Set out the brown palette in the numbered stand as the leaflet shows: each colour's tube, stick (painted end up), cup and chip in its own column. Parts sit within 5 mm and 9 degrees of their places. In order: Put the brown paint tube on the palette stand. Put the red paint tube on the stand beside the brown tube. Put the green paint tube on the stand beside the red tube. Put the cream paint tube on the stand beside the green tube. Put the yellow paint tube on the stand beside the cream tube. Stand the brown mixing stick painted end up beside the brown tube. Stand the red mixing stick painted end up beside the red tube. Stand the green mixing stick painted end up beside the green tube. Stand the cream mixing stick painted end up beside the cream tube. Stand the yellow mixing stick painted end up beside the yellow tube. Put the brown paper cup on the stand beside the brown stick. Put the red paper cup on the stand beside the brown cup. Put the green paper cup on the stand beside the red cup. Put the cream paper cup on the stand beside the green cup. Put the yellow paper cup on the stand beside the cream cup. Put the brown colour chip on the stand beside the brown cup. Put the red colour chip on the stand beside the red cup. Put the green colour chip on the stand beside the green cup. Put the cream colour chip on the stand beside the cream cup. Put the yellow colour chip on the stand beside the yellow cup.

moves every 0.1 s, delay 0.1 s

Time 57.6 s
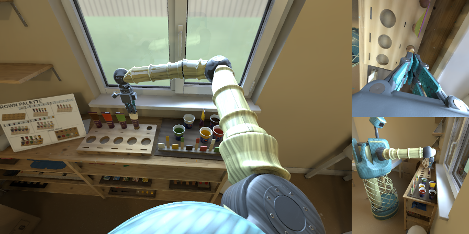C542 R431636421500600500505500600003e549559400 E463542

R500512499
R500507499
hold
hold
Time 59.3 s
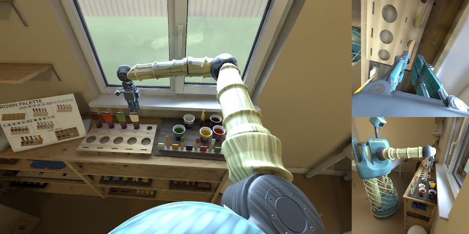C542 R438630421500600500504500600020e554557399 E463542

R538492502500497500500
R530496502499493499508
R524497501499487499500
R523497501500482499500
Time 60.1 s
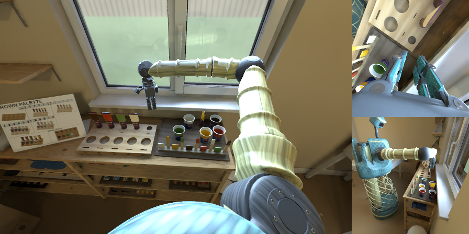C542 R465626423499600500468499595028e580557395 E463542

R533497501499481499500
R536497502499481500500
R539498503500481500500e534510487
R542498502500481500500
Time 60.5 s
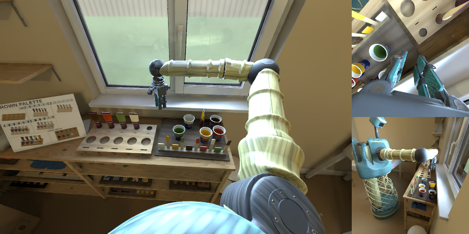C542 R478625424500600500445500584028e593559390 E463542

R544498502500481499500
R544498502500481499500
R542499502500481499500
R539499502500481499500
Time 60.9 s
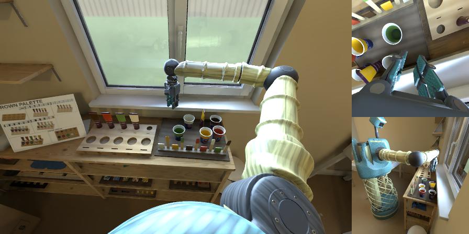C542 R496624426500600500423500564028e609563383 E463542

R537500502500481500500
R534500502500481500500
R531500502499481499500
R528500501499481499500
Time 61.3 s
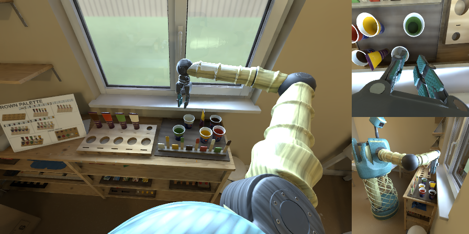C542 R514624427499600500407499536028e622566375 E463542

R527501501500482499500
R525500501500481500500
R523500501500481500500
R525501501500486499500
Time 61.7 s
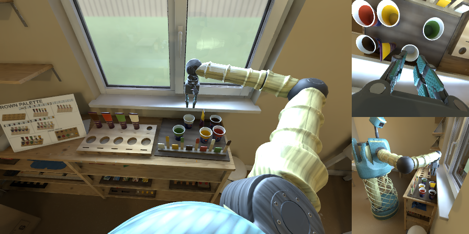C542 R526625428500600500400500508028e630569368 E463542

R531503501500493499500
R537506502
R540510502
R533512501
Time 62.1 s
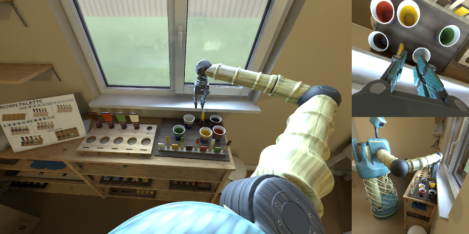C542 R540627429500600500400500498028e638572361 E463542

R520513501
R508511500
R501507499
R498503498
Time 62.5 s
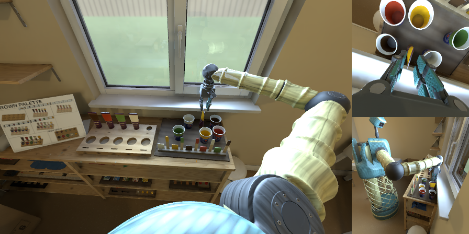C542 R548632429500600500400500499028e642576355 E463542

hold
hold
hold
hold
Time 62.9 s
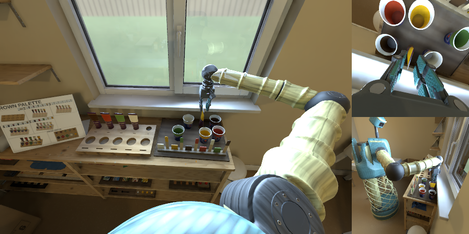C542 R547633428500600500400500499028e641576354 E463542

R499499499
hold
hold
hold
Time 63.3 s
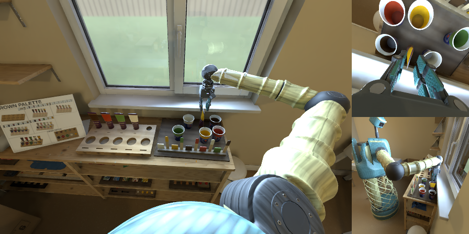C542 R547633429500600500400500499028e642575355 E463542

hold
hold
R502501501
hold
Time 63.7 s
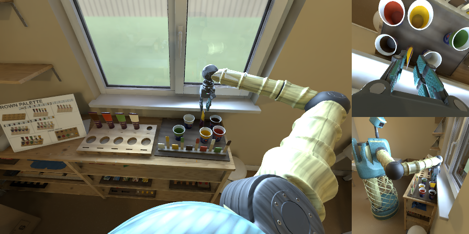C542 R548633429501600500400501499028e643576355 E463542

R501501500
hold
hold
R498504499501500500488
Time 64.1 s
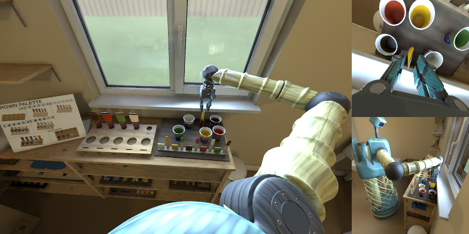C542 R548633429500600500400500499028e643576354 E463542

R498510499
R499514499
R499515499
R499512499
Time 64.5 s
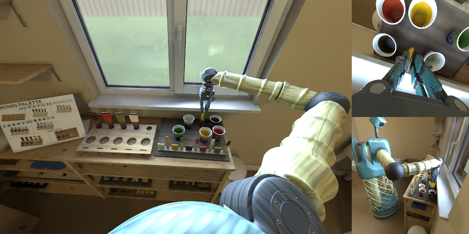C542 R548638429500600500400500499016e642576354 E463542

R500507499
R500503499
hold
hold
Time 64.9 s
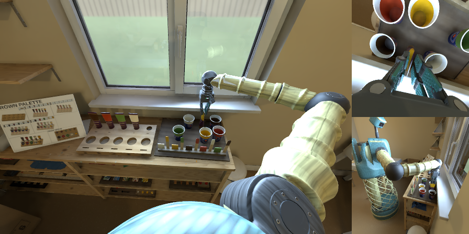C542 R548641429500600501400500499016e643576355 E463542

R500500499500501500484
hold
R500500500
hold
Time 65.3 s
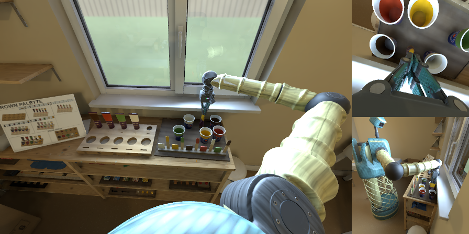C542 R549641430500600501400500500002e644576355 E463542

hold
hold
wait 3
R499491499
R499481499
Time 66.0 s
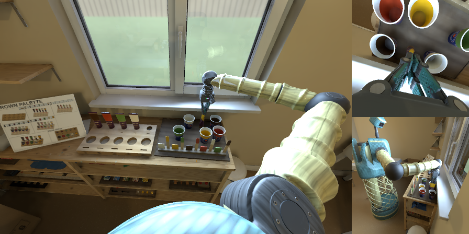C542 R549641430500600500400500500003e643576355 E463542

R496466499
R492454499
R484448498
R476449496
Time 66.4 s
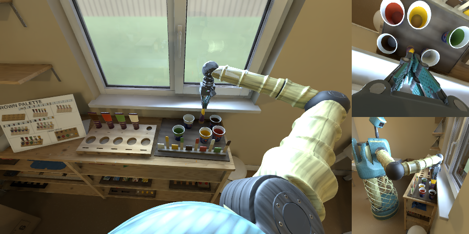C542 R546626429500600500400500500003e642575355 E463542

R468457495
R464467495
R467478495500505500500e484491516
R474488496500510500500e489497511
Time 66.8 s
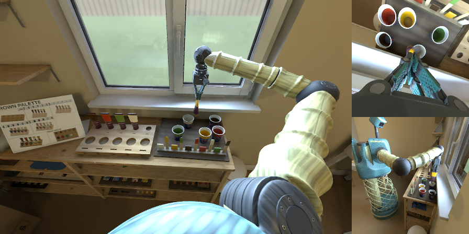C542 R532609427500600501400500500003e633569361 E463542

R479493497500515500500
R481495498500518501500
R480497498500519501500
R480499499500519500500
